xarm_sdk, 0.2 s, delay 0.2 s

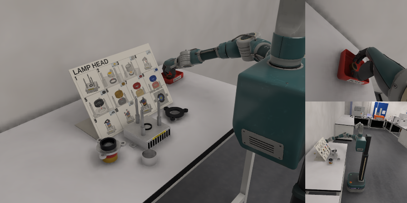R 776 -412 26, 30 -25 -92, 93 -15 34, 29, tips 14 25 124, 24 69 125, 6 71 126, -10 43 56, -22 42 51. Base. Camera -158 661 643, 62 -62 -48, -72 -69 -4
arm.set_servo_cartesian([775.9, -411.7, 26.4, 159.5, 11.0, 76.9])
arm.set_gripper_position(259)
arm.move_thumb(14.4, 25.5, 124.0)
arm.move_index(24.0, 68.9, 125.3)
arm.move_middle(6.2, 70.6, 125.8)
arm.move_ring(-10.2, 42.5, 56.0)
arm.move_little(-21.9, 41.7, 51.1)
base.move(0.0, 0.0, 0.0)

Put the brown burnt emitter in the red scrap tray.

arm.set_servo_cartesian([767.6, -413.8, 67.7, 161.0, 5.8, 80.5])
arm.set_gripper_position(352)
arm.move_thumb(14.7, 19.3, 124.1)
arm.move_index(24.0, 73.3, 125.3)
arm.move_middle(6.3, 74.1, 124.8)
arm.move_ring(-10.1, 41.0, 63.6)
arm.move_little(-21.7, 39.1, 56.6)
base.move(0.2, 0.0, 0.0)
